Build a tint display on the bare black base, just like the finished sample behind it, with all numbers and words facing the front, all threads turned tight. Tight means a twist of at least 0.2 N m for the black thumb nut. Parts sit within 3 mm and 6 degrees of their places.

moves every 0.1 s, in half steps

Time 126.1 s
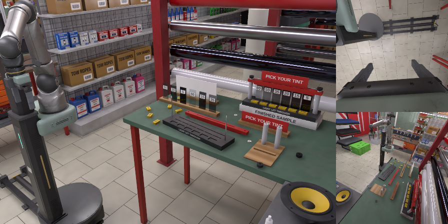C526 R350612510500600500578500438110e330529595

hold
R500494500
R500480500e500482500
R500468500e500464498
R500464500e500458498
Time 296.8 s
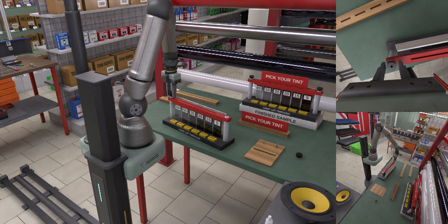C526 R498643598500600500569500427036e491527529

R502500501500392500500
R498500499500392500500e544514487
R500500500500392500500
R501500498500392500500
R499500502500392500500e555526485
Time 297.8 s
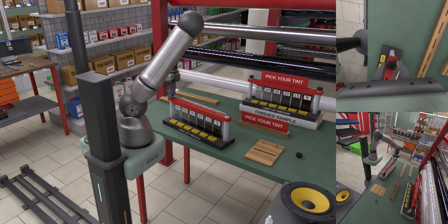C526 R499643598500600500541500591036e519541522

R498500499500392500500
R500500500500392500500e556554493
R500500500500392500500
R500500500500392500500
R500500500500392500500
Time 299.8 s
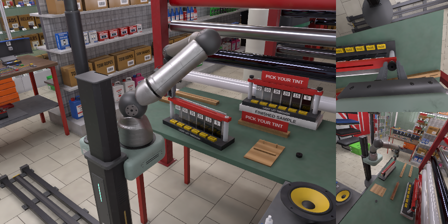C526 R498643598499600500431500573023e535557520

R503500499498610499500e454446502
R503500499498608499500
R503500499498608499500
R503500499498608499500e445452508
R502500497498608499500
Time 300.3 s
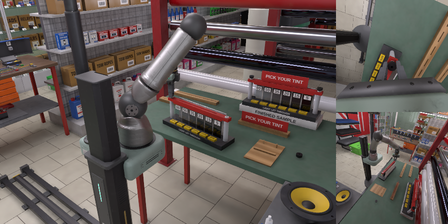C526 R498643599499600501537500593023e521543521

R502500497498608499500
R502500497497610501500e441460515
R502500497497610501500
R502500497497608501500e443470516
R502500497497608501500
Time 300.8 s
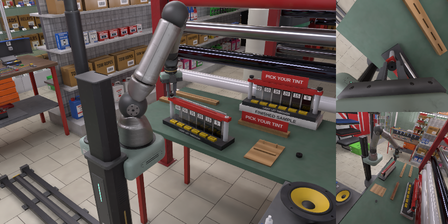C526 R498643599500600501599500516023e505532524

R500500496497608501500e450478515
R500500496497608501500
R500500496497608501500
R500500496497608501500e464488512
R499500497497608501500
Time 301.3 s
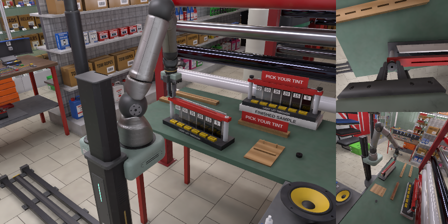C526 R498643599500600501565501424023e492527528

R499500497497610501500
R499500497499610502500
R499500497499608502500e480496506
R499500497497606501500
R498500499498608499500
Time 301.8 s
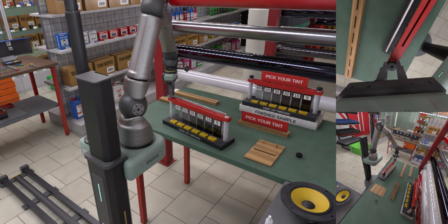C526 R499643599500600500468500405023e485525531

R498498499500608500500
R498498499499596502500
R498498499499574502500
R500498500500546500500
R500498500500520500500
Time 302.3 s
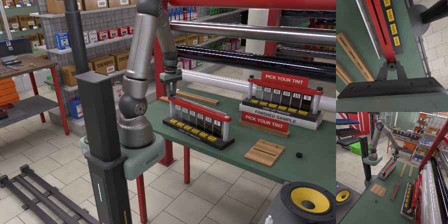C526 R498643598500600500415500447023e481525532

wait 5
R499496502
hold
hold
R499496502500500500513
hold
hold
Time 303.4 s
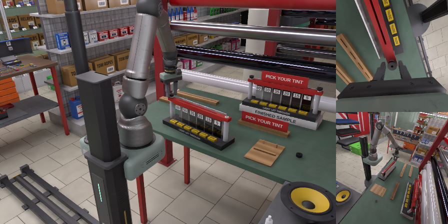C526 R498643599501600500415500447036e480525532

hold
R501502498499488502500e511502498
R501502498499466502500
R500500500500438500500
R497500501500412500500
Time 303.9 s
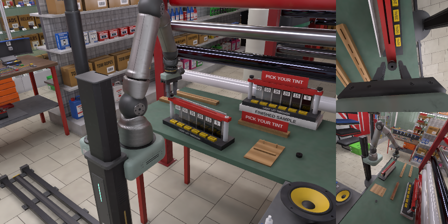C526 R498643599500600500431500427036e482525532

R500500500500398500500
R502500501500392500500e523502491
R500500500500392500500
R501500498500392500500
R500500500500392500500
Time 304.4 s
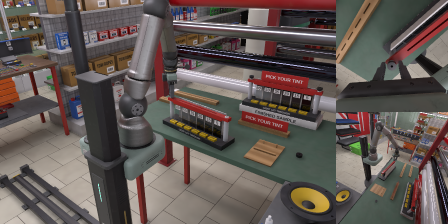C526 R498643599501600500524500403036e487526530

R500500500499392502500e533508490
R500500500499392502500
R500500500502392501500
R498500499500392500500e542514486
R500500500500392500500
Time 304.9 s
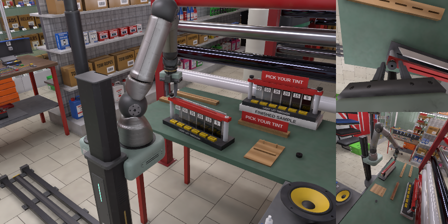C526 R498643598500600500596500471036e497529527

R502500501500392500500
R500500500500392500500e554526487
R500500500500392500500
R501500498499392502500
R498500499500392500500e562540488
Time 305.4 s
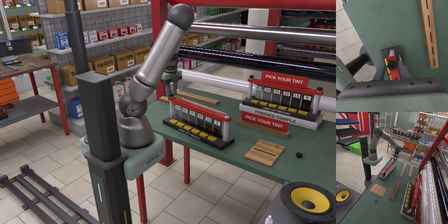C526 R498642598500600500574501567036e511536523

R500502500502392501500
R500502500500392500500
R500500500500392500500
R500500500500392500500
R500500500500392500500e554554497
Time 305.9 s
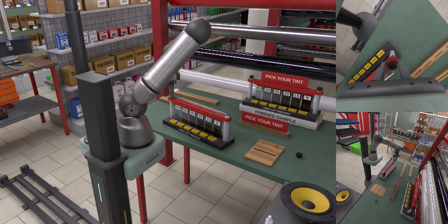C526 R498643598500600500481500598036e527548520

R499500502500392500500
R500500500500394500500
R500500500500394500500
R500502500500392500500e540558504
R500502500500404500500
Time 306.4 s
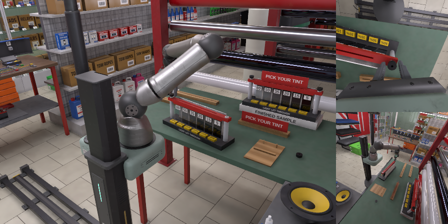C526 R498643599500600500406500535036e539563521

R500500500500426500500
R500500500500452500464
R500500500
hold
hold
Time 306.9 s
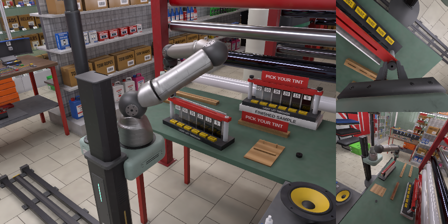C526 R498643599500600500400500497025e542568521

R500500500500512500500
R500500500500534500500
R500500500500562500500e485474498
R500500500500588500500
R500500500500602500500
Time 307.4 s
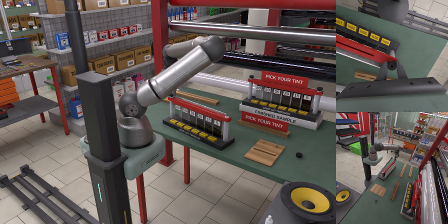C526 R498643599500600500408500540025e539562521

R500500500500608500500
R500500500500608500500e461450499
R500500500500608500500
R501500498500608500500
R501500498500608500500
